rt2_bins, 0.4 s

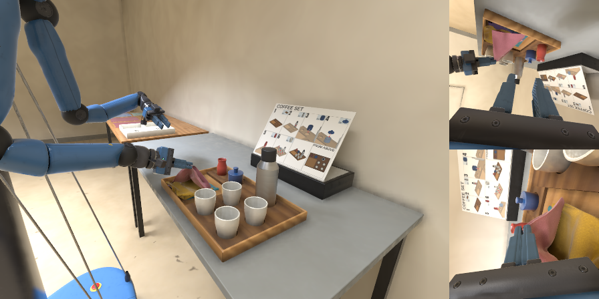R 467 -144 933, 94 -6 -33, -33 -34 -88, 2. L 487 188 1030, 30 -80 -52, 94 35 1, 30. Base. Camera 172 -850 1233, 52 80 -30, 84 -54 2

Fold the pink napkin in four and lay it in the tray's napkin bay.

0 125 125 123 137 119 129 253 128 128 128 128 128 128 172 128 128 128
